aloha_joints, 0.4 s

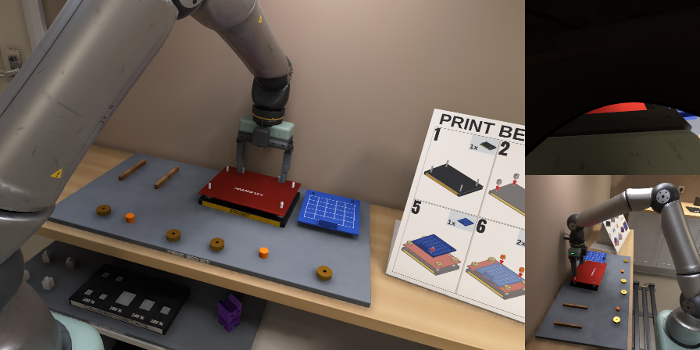R joints 48 32 35 94 -20 62 -3, 531 -209 908, -2 1 -100, -7 -100 0, 93. Torso joints 424. Camera -142 -354 1261, 87 18 -46, 25 -96 9
[0.838, 0.564, 0.607, 1.638, -0.355, 1.076, -0.055, 0.85, 0.424]

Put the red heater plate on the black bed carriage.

[0.835, 0.563, 0.605, 1.640, -0.360, 1.073, -0.052, 1.00, 0.424]
